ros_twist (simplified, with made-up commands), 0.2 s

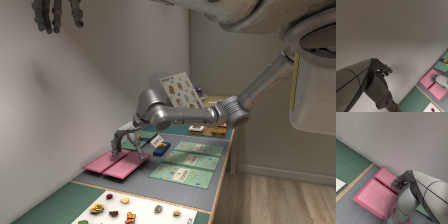R 643 29 63, 0 0 -100, 99 14 0, 99, tips 9 -6 134, 25 108 135, 6 109 136, -11 109 131. L 600 223 499, 0 0 -100, -100 0 0, 104, tips 9 10 133, 25 -112 135, 7 -113 135, -11 -113 131. Camera 97 542 426, 55 -79 -27, -83 -56 -4

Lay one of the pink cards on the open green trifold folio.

right_twist: {linear: {x: 0.001, y: -0.001, z: -0.031}, angular: {x: 0.00, y: 0.00, z: 0.00}}
right_gripper: {position: 0.099}
right_thumb: {thumb_x: 0.000, thumb_y: 0.000, thumb_z: 0.000}
right_index: {index_x: 0.000, index_y: 0.000, index_z: 0.000}
right_middle: {middle_x: 0.000, middle_y: 0.000, middle_z: 0.000}
right_ring: {ring_x: 0.000, ring_y: 0.000, ring_z: 0.000}
left_twist: {linear: {x: 0.000, y: 0.000, z: 0.000}, angular: {x: 0.00, y: 0.00, z: 0.00}}
left_gripper: {position: 0.104}
left_thumb: {thumb_x: 0.000, thumb_y: 0.000, thumb_z: 0.000}
left_index: {index_x: 0.000, index_y: 0.000, index_z: 0.000}
left_middle: {middle_x: 0.000, middle_y: 0.000, middle_z: 0.000}
left_ring: {ring_x: 0.000, ring_y: 0.000, ring_z: 0.000}
